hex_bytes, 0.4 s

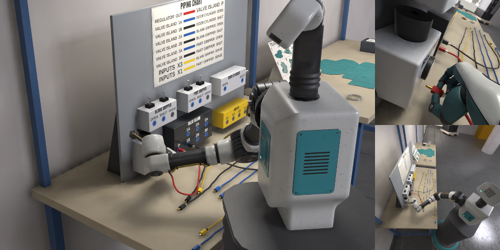R -102 920 1676, -18 95 26, 61 -10 79, 2, tips 20 35 106, 18 57 108, 7 46 62, -10 43 56, -22 42 51. Base. Camera 963, 0 40 92, 100 1 0

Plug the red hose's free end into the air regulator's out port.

8807FD83682F823735FFF800800800800800800800800800800800800800800800800800800
